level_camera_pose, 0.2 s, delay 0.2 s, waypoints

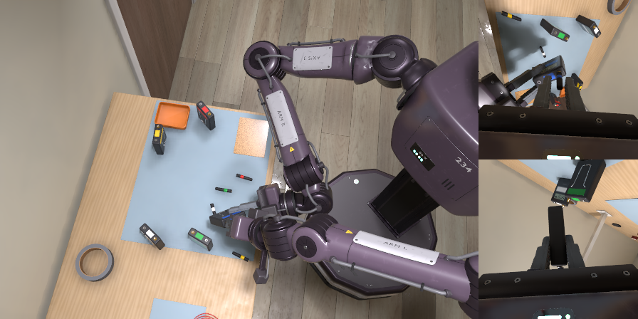R -10 1118 296, -94 32 -12, 26 47 -84, 22. L -9 1045 255, -44 84 33, -87 -48 6, 20. Camera 1302, 0 93 37, 100 0 0
R498780324406532488526547416022 L498761314456584533413452506020

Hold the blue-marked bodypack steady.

R498780324406532488526547416000 L498761314456584533429490430020
